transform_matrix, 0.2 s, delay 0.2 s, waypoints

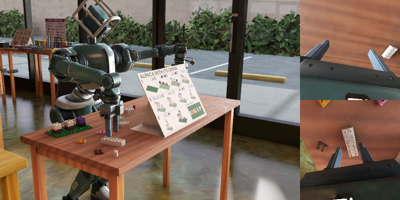R 594 -392 55, 1 -1 -100, -30 95 -1, 47. L 380 382 116, 0 0 -100, 0 -100 0, 110. Base. Camera 1520 -1263 503, -62 74 -24, 77 64 1
right matrix: -0.955 -0.298 0.009 0.594 -0.298 0.955 -0.008 -0.392 -0.007 -0.010 -1.000 0.055; gripper: 0.047
left matrix: 1.000 0.000 0.000 0.380 0.000 -1.000 0.000 0.382 0.000 0.000 -1.000 0.116; gripper: 0.110
base: 0.000 0.000 0.000

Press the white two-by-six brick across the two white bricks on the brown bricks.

right matrix: -0.953 -0.302 0.007 0.594 -0.302 0.953 -0.006 -0.388 -0.005 -0.007 -1.000 0.031
left matrix: 1.000 0.000 0.000 0.380 0.000 -1.000 0.000 0.382 0.000 0.000 -1.000 0.117
